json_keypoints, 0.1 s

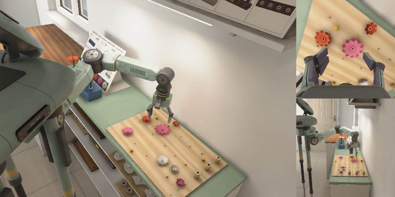R 553 -407 86, 0 1 -100, -8 -100 -1, 93. Base. Camera -362 -563 878, 78 19 -59, 29 -95 7
{"arm": {"points": [553.3, -407.6, 206.2, 557.2, -350.4, 86.7, 548.4, -462.7, 85.7]}, "base": [0.0, 0.0, 0.000]}

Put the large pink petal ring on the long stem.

{"arm": {"points": [546.8, -429.8, 182.8, 552.3, -374.2, 62.6, 541.5, -486.4, 63.0]}, "base": [0.1, 0.0, 0.000]}
